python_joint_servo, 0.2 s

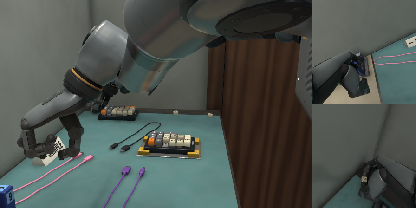R joints 81 44 -124 46 86 -27 115, 806 -413 1, 37 29 -88, 45 -89 -10, 5, tips 17 30 108, 25 59 109, 6 44 75, -13 40 66. L joints 81 81 -93 129 48 -73 103, 560 224 109, 1 1 -100, -90 -43 -1, 9, tips 17 -28 108, 26 -64 109, 6 -44 74, -13 -40 67. Torso joints 580. Camera 243 672 348, 26 -93 -26, -96 -27 0
right.servo_j([1.419, 0.769, -2.169, 0.804, 1.501, -0.473, 2.000])
right.gripper.move(0.005)
right.move_thumb(0.017, 0.030, 0.108)
right.move_index(0.025, 0.059, 0.109)
right.move_middle(0.006, 0.044, 0.075)
right.move_ring(-0.013, 0.040, 0.066)
left.servo_j([1.422, 1.408, -1.618, 2.253, 0.843, -1.277, 1.798])
left.gripper.move(0.009)
left.move_thumb(0.017, -0.028, 0.108)
left.move_index(0.026, -0.064, 0.109)
left.move_middle(0.006, -0.044, 0.074)
left.move_ring(-0.013, -0.040, 0.067)
torso.move(0.580)

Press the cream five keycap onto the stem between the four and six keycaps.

right.servo_j([1.421, 0.771, -2.170, 0.808, 1.500, -0.474, 2.001])
right.gripper.move(0.003)
right.move_thumb(0.017, 0.031, 0.106)
right.move_index(0.025, 0.057, 0.107)
right.move_middle(0.006, 0.044, 0.072)
right.move_ring(-0.013, 0.040, 0.063)
left.move_index(0.025, -0.064, 0.109)
left.move_middle(0.006, -0.044, 0.075)
left.move_ring(-0.013, -0.040, 0.066)
